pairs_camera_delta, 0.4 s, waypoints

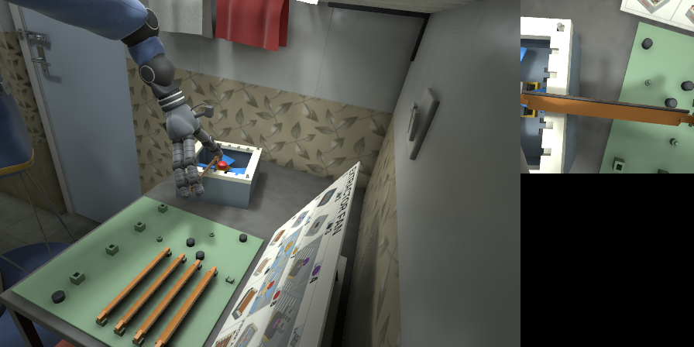R -136 -5 744, 36 85 38, -16 46 -87, 152, tips 0 -107 167, 15 101 171, -15 106 169. Base. Camera 521, 11 -86 -50

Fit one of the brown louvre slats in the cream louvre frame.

position x=-18 y=-49 z=+82 rotation rx=-0.5 ry=-0.7 rz=-4.1 thumb thumb_x=+0 thumb_y=+2 thumb_z=+1 index index_x=+0 index_y=+0 index_z=+0 middle middle_x=+0 middle_y=-3 middle_z=+2 | base forward=+0 left=+0 turn_left=+0.0
